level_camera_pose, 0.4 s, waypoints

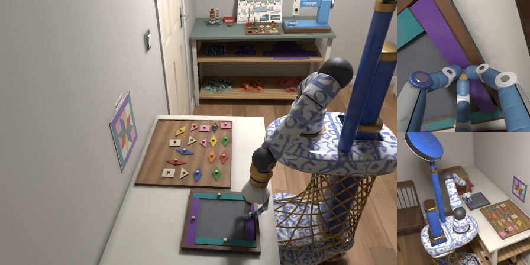R 141 881 726, -11 99 2, 41 6 -91, 7, tips 0 -11 147, 9 6 145, -11 6 146. Base. Camera 1717, -3 59 81, 100 5 0
R535720431489599502541506409007t500500500i500500500m500500500 B500500500

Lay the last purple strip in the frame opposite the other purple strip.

R535721432489599502541507409000t500508496i492495495m511495494
